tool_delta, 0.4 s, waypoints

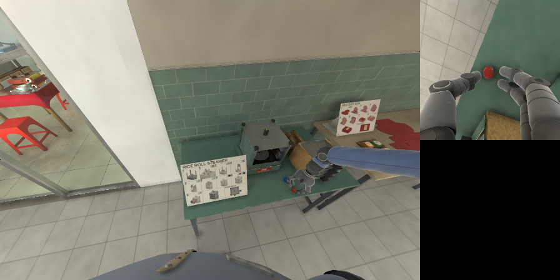R 589 928 445, -1 100 0, -52 0 85, 36, tips 0 -30 177, 15 29 178, -15 28 178. Base. Camera 975, 0 71 70, 100 1 0

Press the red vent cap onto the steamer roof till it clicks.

R500496520500500500501t500500500i500500500m500500500 B500500500
